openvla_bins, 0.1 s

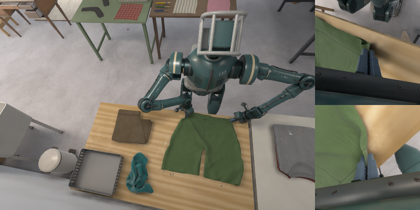R 239 78 1280, 18 58 80, -60 -58 56, 3. L 575 118 1219, -34 34 88, 93 27 26, 3. Base. Camera 2035, -11 -43 -90

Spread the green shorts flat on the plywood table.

128 128 128 128 128 128 0 128 128 128 128 128 130 58 128 128 128
